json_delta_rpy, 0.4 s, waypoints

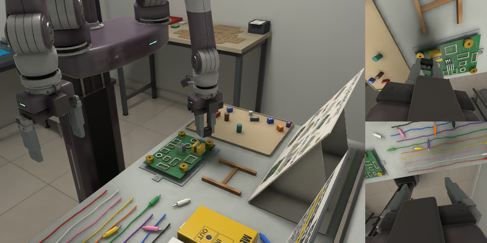R 299 -428 243, 0 1 -100, 0 -100 -1, 94. L 400 -5 88, 0 1 -100, -46 -89 -1, 29. Base. Camera 833 -740 606, -50 71 -50, 82 57 -2

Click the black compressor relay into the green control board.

{"right": {"position": {"x": -0.5, "y": 0.3, "z": 0.2}}, "left": {"position": {"x": -3.5, "y": -77.7, "z": -23.7}, "rotation": {"roll": -0.8, "pitch": 0.2, "yaw": 26.6}, "grip": 0.00}, "base": {"forward": -0.1, "left": 0.0, "turn_left": 0.0}}
